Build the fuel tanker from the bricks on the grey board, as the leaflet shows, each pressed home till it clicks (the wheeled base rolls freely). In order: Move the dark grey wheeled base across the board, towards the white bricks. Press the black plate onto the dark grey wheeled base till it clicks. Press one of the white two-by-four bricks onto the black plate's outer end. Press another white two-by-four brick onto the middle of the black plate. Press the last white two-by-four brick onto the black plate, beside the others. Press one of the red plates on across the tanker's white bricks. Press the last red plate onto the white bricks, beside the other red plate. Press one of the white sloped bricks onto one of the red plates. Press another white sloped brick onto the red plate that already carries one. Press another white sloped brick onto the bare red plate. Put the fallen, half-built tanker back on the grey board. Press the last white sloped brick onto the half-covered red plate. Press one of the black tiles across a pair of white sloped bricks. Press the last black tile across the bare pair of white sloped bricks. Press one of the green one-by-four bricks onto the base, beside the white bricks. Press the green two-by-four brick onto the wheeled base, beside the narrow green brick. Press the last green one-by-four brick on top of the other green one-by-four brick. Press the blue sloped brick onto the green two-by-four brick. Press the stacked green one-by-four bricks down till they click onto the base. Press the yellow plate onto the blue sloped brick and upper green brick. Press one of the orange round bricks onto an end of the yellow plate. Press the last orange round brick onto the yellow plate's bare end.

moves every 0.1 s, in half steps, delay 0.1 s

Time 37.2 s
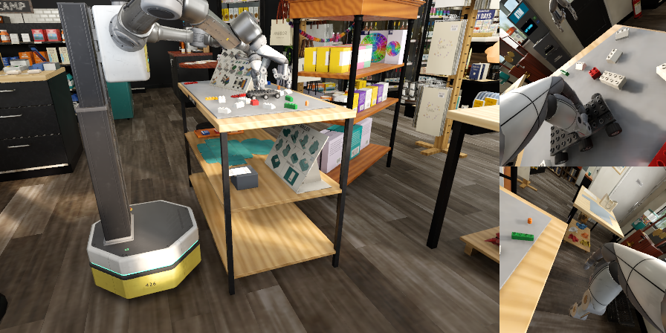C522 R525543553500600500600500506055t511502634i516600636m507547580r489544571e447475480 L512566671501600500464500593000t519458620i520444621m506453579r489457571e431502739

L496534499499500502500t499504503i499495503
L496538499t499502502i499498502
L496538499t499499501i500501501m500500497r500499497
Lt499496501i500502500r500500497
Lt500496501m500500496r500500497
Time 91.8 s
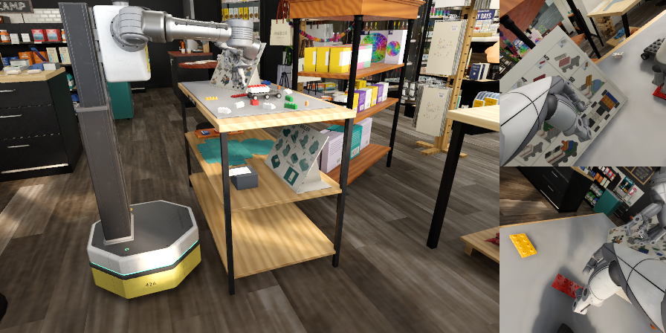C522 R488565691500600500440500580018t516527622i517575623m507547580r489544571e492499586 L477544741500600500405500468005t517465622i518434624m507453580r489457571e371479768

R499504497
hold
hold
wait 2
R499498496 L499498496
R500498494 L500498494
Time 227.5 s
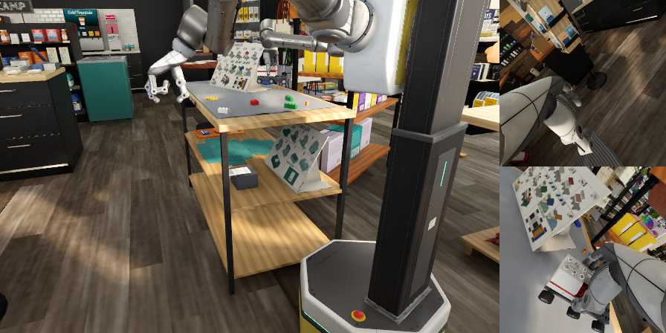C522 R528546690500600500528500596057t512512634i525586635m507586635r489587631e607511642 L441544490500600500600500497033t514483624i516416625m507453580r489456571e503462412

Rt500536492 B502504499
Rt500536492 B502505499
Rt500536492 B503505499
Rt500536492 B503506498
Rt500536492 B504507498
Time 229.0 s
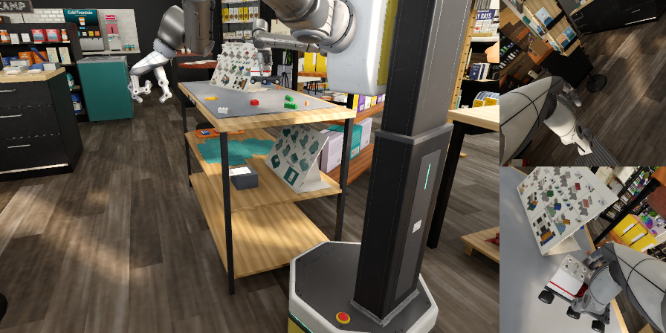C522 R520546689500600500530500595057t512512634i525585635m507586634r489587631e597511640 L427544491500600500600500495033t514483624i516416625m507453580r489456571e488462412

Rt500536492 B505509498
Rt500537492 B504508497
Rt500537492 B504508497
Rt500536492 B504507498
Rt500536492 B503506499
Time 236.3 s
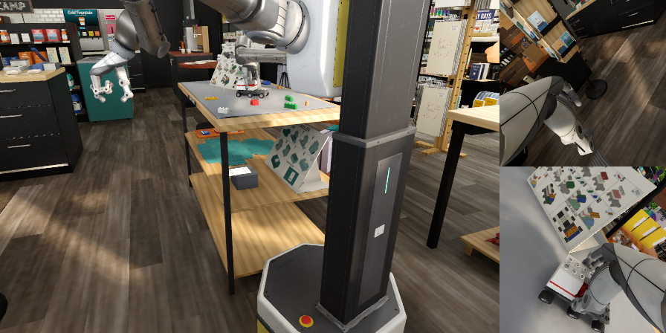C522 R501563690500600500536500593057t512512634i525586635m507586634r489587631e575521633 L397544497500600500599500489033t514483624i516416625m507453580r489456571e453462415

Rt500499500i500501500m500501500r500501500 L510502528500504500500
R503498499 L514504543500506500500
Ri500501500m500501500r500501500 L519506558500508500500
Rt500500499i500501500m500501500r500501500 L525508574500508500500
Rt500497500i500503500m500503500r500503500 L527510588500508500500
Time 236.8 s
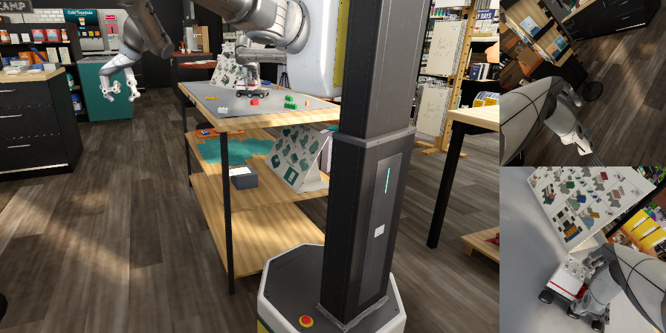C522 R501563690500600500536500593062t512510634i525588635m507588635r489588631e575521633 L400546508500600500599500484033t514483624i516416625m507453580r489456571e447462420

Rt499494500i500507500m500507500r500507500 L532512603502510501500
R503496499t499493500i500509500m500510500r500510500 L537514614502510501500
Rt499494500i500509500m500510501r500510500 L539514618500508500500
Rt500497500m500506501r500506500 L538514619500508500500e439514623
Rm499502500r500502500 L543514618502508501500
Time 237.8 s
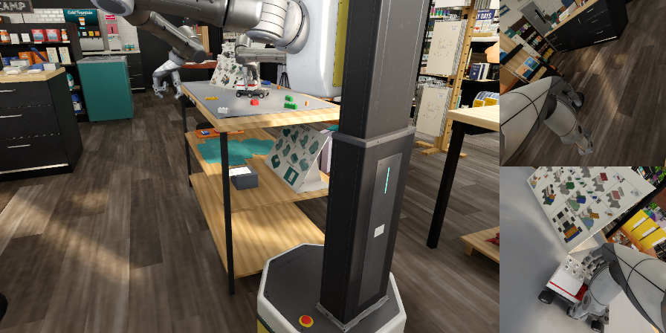C522 R501562690501600500536500593082t511502634i525600636m506600635r489600631e575520633 L426555566500600500595500470033t514483624i516416625m507453580r489456571e420471477

R504450498t500501500 L606514569500508500500e505522619
R509440497500498500500e504468512 L609516564500508500500e511524620
R531444490500490500500 L610516562500508500500e519524619
R558456481499480502500 L607514560500508500500e527524614
R587472474499468502500 L597512556500508500500e534522604
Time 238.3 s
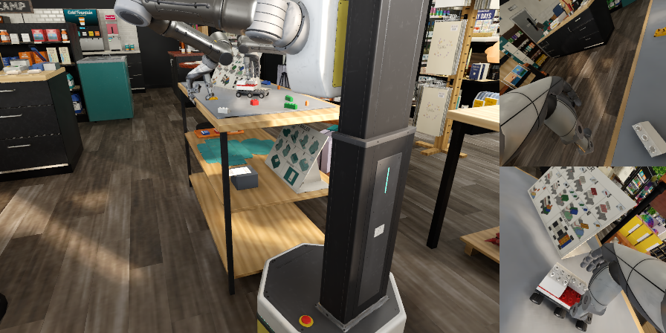C522 R505549688500600501531499595081t511502634i525600636m506600635r489600631e580515637 L453559584500600500593500462033t514483624i516416625m507453580r489456571e422476509

R608484469498462499500 L586510551500510500500e533520587
R617492465498458499500 L573512539500510500500e531518572
R615492464498458499500 L555514530501508498500e526518554
R612490462498458499500 L532518517501506498500
R607492463498458499500 L516522506
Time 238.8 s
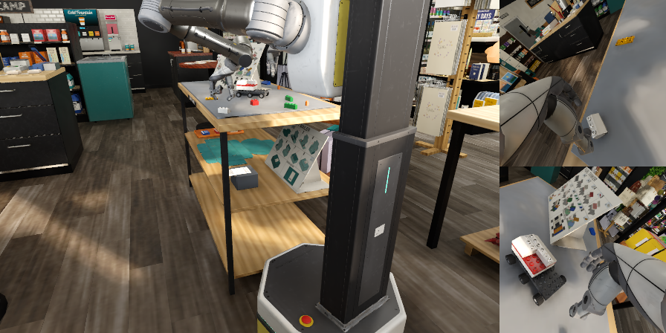C522 R533546680500600501496499600081t511502634i525600636m506600635r489600631e617517641 L473563596500600500589500455033t514483624i516416625m507453580r489456571e430481531

R596494468498458499500 L504514501
R584494472496458499500 L501504498500502500500
R569494476496458499500
R557494480498458499500
R543494486500466500500
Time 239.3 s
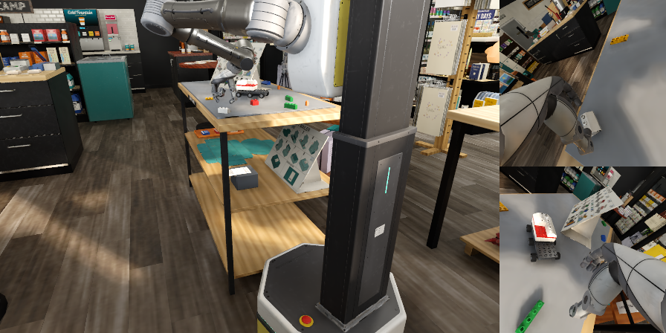C522 R556544673500600500458500591081t511502634i525600636m506600635r489600631e651512634 L474566596500600499589500454033t514483624i516416625m507453580r489456571e431483533

R531496490500476500500
R514498493500488500500
R503498495
hold
hold
hold
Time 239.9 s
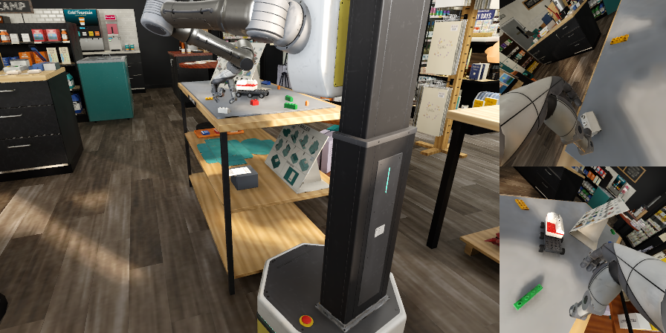C522 R561544672500600500445500583081t511502634i525600636m506600635r489600631e661507629 L474566596500600499589500454033t514483624i516416625m507453580r489456571e431483533

hold
hold
R498498496
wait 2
L499500497
L501510496503500499500
L500522493503502499500
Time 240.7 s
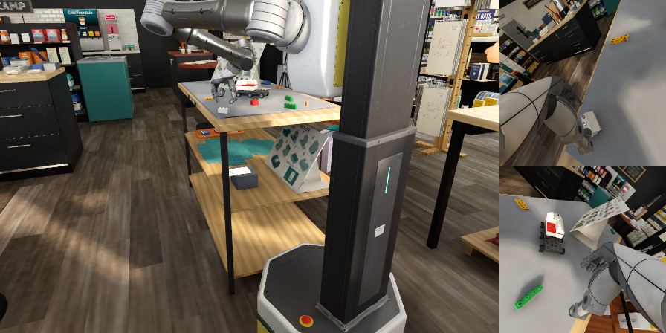C522 R561544672500600500445500583081t511502634i525600636m506600635r489600631e661507629 L474566596500600499589500454033t514483624i516416625m507453580r489456571e431483533

L500526493
L501522496t500498498i500502498
L499514497t501495498i501505498
L499506497t501492498i501508499
Lt502490499i501510500
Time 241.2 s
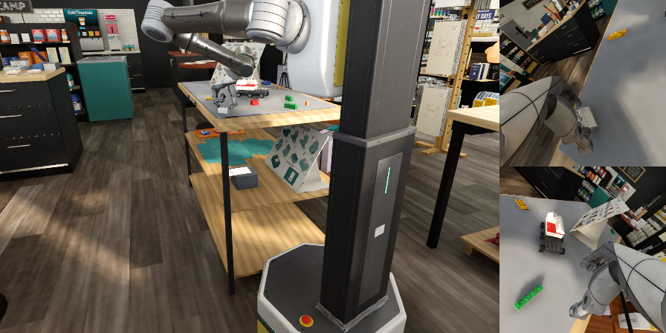C522 R561544672500600500445500583081t511502634i525600636m506600635r489600631e661507629 L474572596500600500588500453030t514481623i516418624m507453580r489456571e431488533

Li500505500
Lt499503501i500502499
Lt499499499i501506497m500500498r500500498
L498500499t500494499i502511496m500500496r500500497
Lt500491498r500500497
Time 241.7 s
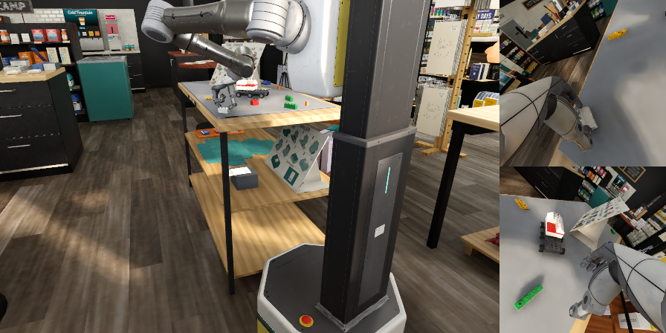C522 R561544672500600500445500583081t511502634i525600636m506600635r489600631e661507629 L474572596500600501588500453025t515479623i517423623m507453580r489456571e431488533

L499498497t501488497i502511497m500500497r500500497
L499490497t501488497m500500497r500500497
L500480500500502500500t501488497m500500497r500500497
L501474506500512500500t501488497m500500497r500500497e499472497
L500470514500524500500t501488497m500500497r500499497e495468489
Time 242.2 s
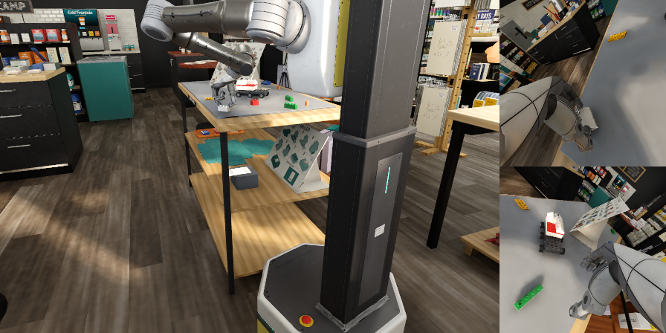C522 R561544672500600500445500583081t511502634i525600636m506600635r489600631e661507629 L474570596500600500588500452025t515479623i518424623m507453574r489456566e431487533

L498468525500536500500e492470483
L497468534500546500500t501488497m500500497r500499497
L497464544502550501500
L497460551503552499500t501488497m500500497r500499498
L497458555501552498500
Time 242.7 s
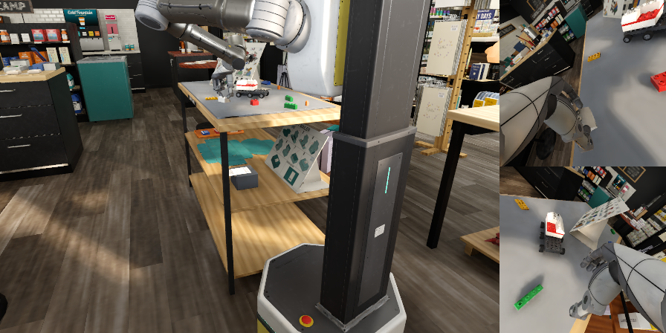C522 R561544672500600500445500583081t511502634i525600636m506600635r489600631e661507629 L474562604499600500567500426025t515479622i518424624m507453570r489455562e429479529

L495458554501552498500t501488498m500499498r500498499e502466489
L495462550501552498500
L498466542503550499500
L497470537503550499500
L497476529501550498500
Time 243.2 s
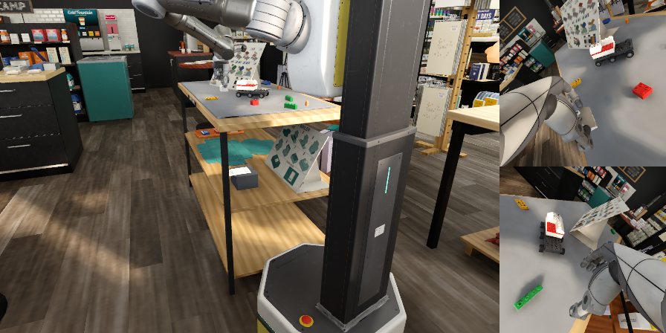C522 R561544672500600500445500583081t511502634i525600636m506600635r489600631e661507629 L473552619499600500520500402025t515479623i518423624m507452568r489453560e429471526

L497482522501542498500
L497486515501532498500e510476507
L500490507e509482508
L500496500502506501500
L499498497
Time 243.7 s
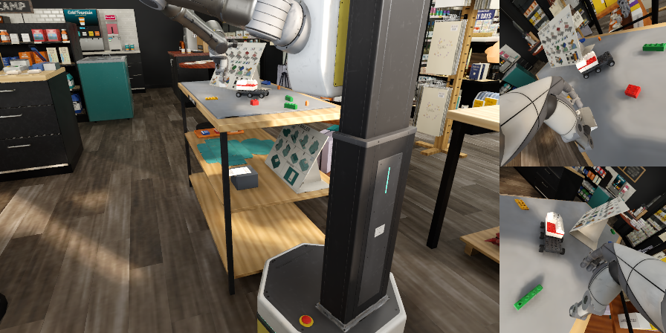C522 R561544672500600500445500583081t511502634i525600636m506600635r489600631e661507629 L473548624500600500492500400025t515479623i518423624m507452568r489453560e431464526

hold
L499498497501498498500
hold
B500501499
B499506495
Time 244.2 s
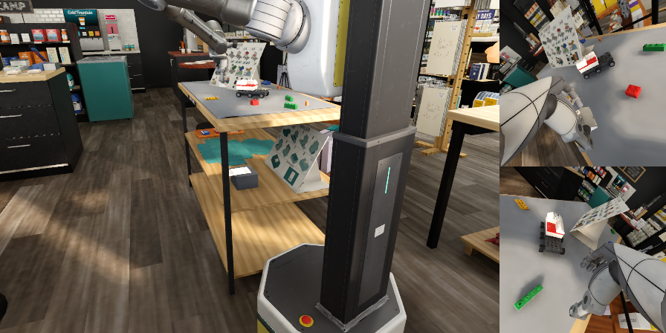C522 R561544672500600500445500583081t511502634i525600636m506600635r489600631e661507629 L473548624500600501492501400025t515479623i518423624m507452568r489453560e431465525

B497513489
L499498494500500500500 B495519484
R497494493500500500500 B493526479
L499498494 B492532473
B491538468
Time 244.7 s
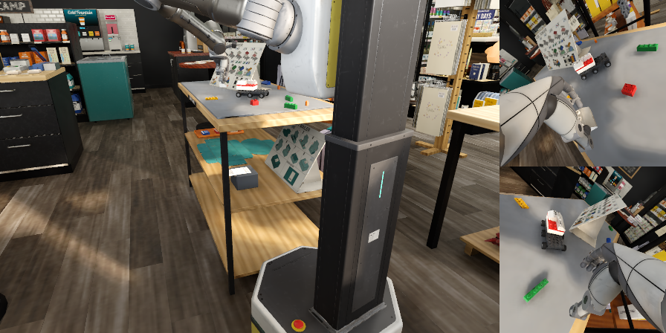C522 R564544665500600500449500586081t511502634i525600636m506600635r489600631e662507620 L473548623500600501486501401025t515479623i518423624m507452568r489453560e426465526

B490544464
B489549459
B489554455
B488558452
B487562448
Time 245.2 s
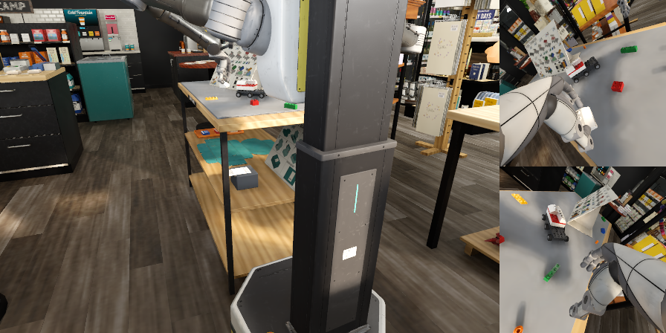C522 R570544646500600500463500593081t511502634i525600636m506600635r489600631e660507589 L474548618500600501472501404025t515479623i518423624m507452568r489453560e414465529

B486565445
B486568443
B486570442
Lt503488497 B486571441
B485572440
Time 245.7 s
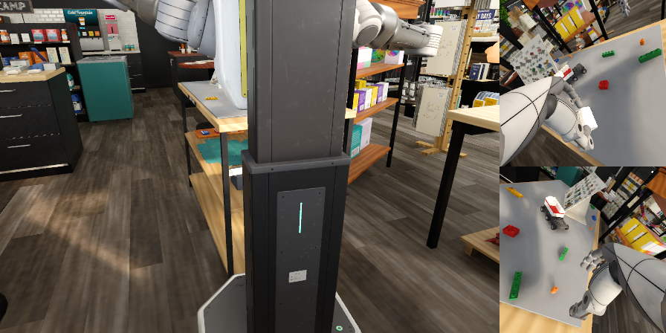C522 R574544619500600500483500599081t511502634i525600636m506600635r489600631e651507544 L475548611500600501452501412025t515479623i518423624m507452568r489453560e398465537

B485572440
B486572440
B486571441
Lt504488497 B486568443
Lt504488497 B486566444
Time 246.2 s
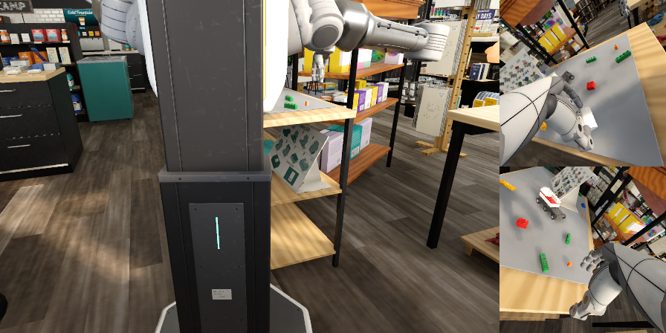C522 R572544590500600500506500600081t511502634i525600636m506600635r489600631e630507500 L473548605500600501434501425025t515479622i518423624m507452568r489453560e382465550

Lt504488498i501512497 B487564447
Lt504488498 B487560450
Lt504489497 B488555454
Lt504489497 B489551457
Lt504489498 B490546461
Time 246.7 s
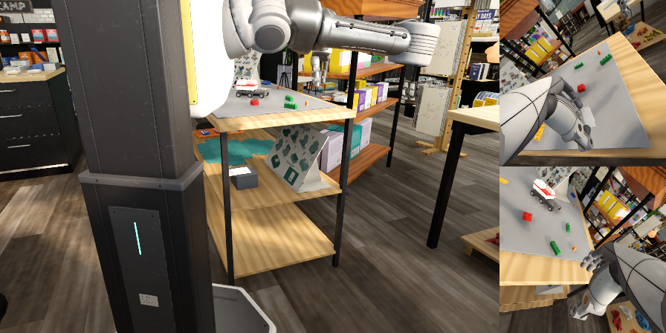C522 R565544566500600500524500597081t511502634i525600636m506600635r489600631e605507466 L471548599501600501421501439025t515478622i517423625m507452568r489453560e371465563

Lt504489498 B491541466
Lt504489498 B492535471
Lt504489498 B493529476
Lt504489498 B495522481
Lt504489498 B496515487
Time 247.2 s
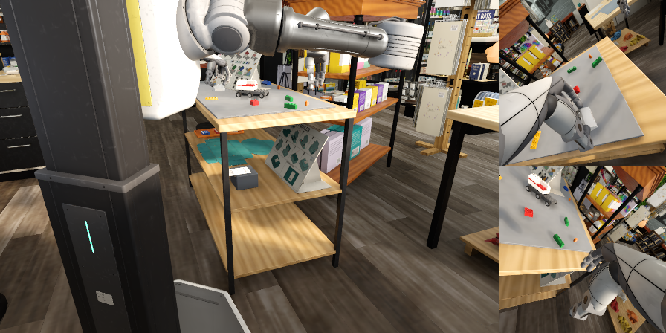C522 R559544553500600500535500594081t511502634i525600636m506600635r489600631e585507448 L469548596501600500415501448025t515478622i517423625m507452568r489453560e365465572

Lt504489497i502512495 B498508492
Lt504489497 B499504497
Lt504489498 B502505496
Lt504489498 B505511490
Lt504489498i501512496 B508519483
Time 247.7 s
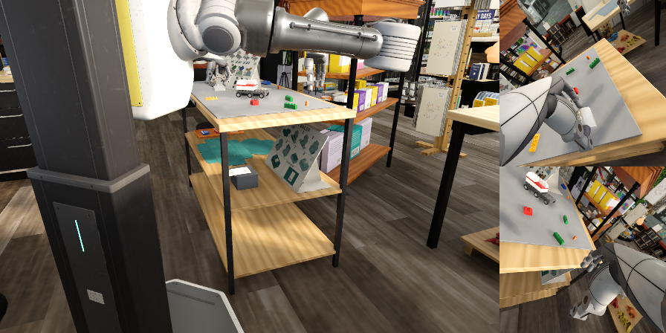C522 R559544550500600500538500593081t511502634i525600636m506600635r489600631e580507444 L470548596500600501413501451025t515479622i517423624m507452568r489453560e364465575

Lt504488498 B510526477
Lt504488498 B513532472
Lt504488498 B516538467
Lt504488497 B518543461
Lt504488497 B521548456
